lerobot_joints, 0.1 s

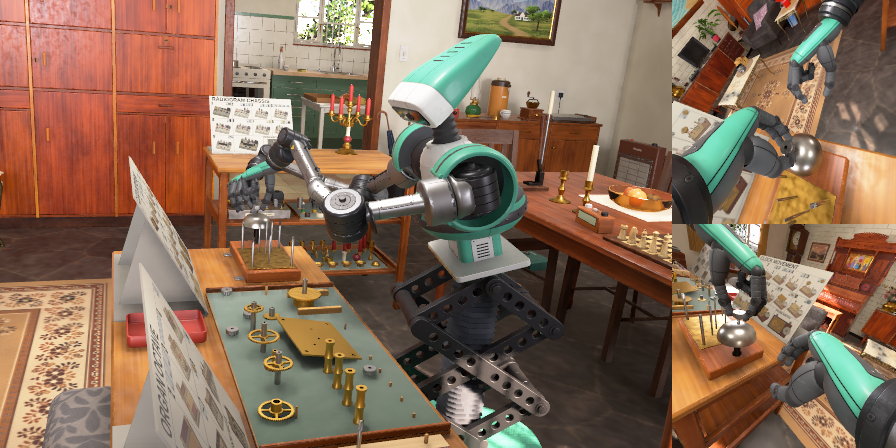R joints 47 43 -3 79 97 -83 -34, 590 -294 92, -6 53 -85, 72 61 33, 36, tips 15 21 124, 24 72 125, 6 72 125, -10 40 66, -22 40 60. L joints 89 2 -64 85 45 -82 37, 559 -162 140, 2 -1 -100, -82 58 -2, 17, tips 16 -31 124, 24 -63 125, 6 -63 125, -10 -43 56, -22 -42 51. Torso joints 131. Base. Camera 594 1579 595, -14 -95 -27, -99 12 8
{"right_j1.pos": 46.8, "right_j2.pos": 42.9, "right_j3.pos": -3.0, "right_j4.pos": 78.9, "right_j5.pos": 96.8, "right_j6.pos": -83.1, "right_j7.pos": -34.3, "right_grip.pos": 37, "right_thumb_x.pos": 15.1, "right_thumb_y.pos": 21.1, "right_thumb_z.pos": 124.2, "right_index_x.pos": 23.6, "right_index_y.pos": 72.0, "right_index_z.pos": 125.4, "right_middle_x.pos": 6.1, "right_middle_y.pos": 72.1, "right_middle_z.pos": 125.1, "right_ring_x.pos": -10.0, "right_ring_y.pos": 40.1, "right_ring_z.pos": 66.5, "right_little_x.pos": -21.7, "right_little_y.pos": 39.5, "right_little_z.pos": 59.7, "left_j1.pos": 88.8, "left_j2.pos": 1.6, "left_j3.pos": -64.2, "left_j4.pos": 85.0, "left_j5.pos": 44.9, "left_j6.pos": -82.1, "left_j7.pos": 36.7, "left_grip.pos": 18, "left_thumb_x.pos": 16.1, "left_thumb_y.pos": -31.0, "left_thumb_z.pos": 124.1, "left_index_x.pos": 24.0, "left_index_y.pos": -62.9, "left_index_z.pos": 124.9, "left_middle_x.pos": 6.3, "left_middle_y.pos": -62.9, "left_middle_z.pos": 125.0, "left_ring_x.pos": -9.9, "left_ring_y.pos": -42.9, "left_ring_z.pos": 56.2, "left_little_x.pos": -21.7, "left_little_y.pos": -41.7, "left_little_z.pos": 51.1, "t1.pos": 131.5, "forward.pos": 0.0, "left.pos": 0.0, "turn_left.pos": 0.0}

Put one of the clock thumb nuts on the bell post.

{"right_j1.pos": 46.8, "right_j2.pos": 42.9, "right_j3.pos": -3.0, "right_j4.pos": 78.9, "right_j5.pos": 96.8, "right_j6.pos": -83.1, "right_j7.pos": -34.3, "right_grip.pos": 38, "right_thumb_x.pos": 15.2, "right_thumb_y.pos": 20.9, "right_thumb_z.pos": 124.0, "right_index_x.pos": 23.3, "right_index_y.pos": 72.4, "right_index_z.pos": 125.1, "right_middle_x.pos": 6.1, "right_middle_y.pos": 72.8, "right_middle_z.pos": 124.9, "right_ring_x.pos": -10.0, "right_ring_y.pos": 40.1, "right_ring_z.pos": 66.6, "right_little_x.pos": -21.5, "right_little_y.pos": 39.5, "right_little_z.pos": 59.7, "left_j1.pos": 88.4, "left_j2.pos": 1.6, "left_j3.pos": -64.4, "left_j4.pos": 85.0, "left_j5.pos": 44.7, "left_j6.pos": -81.7, "left_j7.pos": 36.7, "left_grip.pos": 2, "left_thumb_x.pos": 18.1, "left_thumb_y.pos": -47.2, "left_thumb_z.pos": 119.0, "left_index_x.pos": 22.6, "left_index_y.pos": -55.4, "left_index_z.pos": 122.7, "left_middle_x.pos": 5.5, "left_middle_y.pos": -55.7, "left_middle_z.pos": 121.7, "left_ring_x.pos": -10.1, "left_ring_y.pos": -42.8, "left_ring_z.pos": 55.9, "left_little_x.pos": -21.3, "left_little_y.pos": -41.7, "left_little_z.pos": 51.1, "t1.pos": 131.5, "forward.pos": 0.0, "left.pos": 0.0, "turn_left.pos": 0.0}
